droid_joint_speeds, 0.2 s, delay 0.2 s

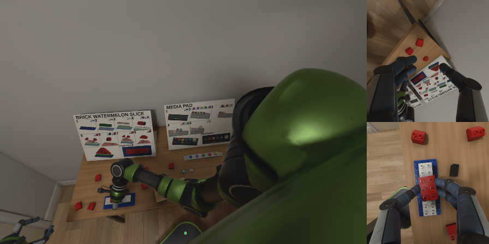R joints -24 8 78 44 -90 49, 471 61 920, 25 30 -92, 81 -59 3, 26, tips 0 -21 145, 12 21 147, -12 23 146. L joints 32 -10 106 61 -50 143, 523 310 1045, 49 -42 -77, 87 19 45, 45, tips 0 32 145, 12 -30 147, -12 -31 147. Torso joints 816. Base. Camera 89 -50 1815, 45 -42 -79, -68 -74 0

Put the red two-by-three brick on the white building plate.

[-0.07, -0.08, 0.08, 0.02, 0.25, 0.26, 0.91, 0.000, 0.000, 0.000, 0.000, 0.000, 0.000, 0.000, 0.000, 0.000, 0.00, 0.00, 0.00, 0.00, 0.00, 0.00, 0.64, 0.000, 0.000, 0.000, 0.000, 0.000, 0.000, 0.000, 0.000, 0.000, 0.000, 0.000, 0.000, 0.00]
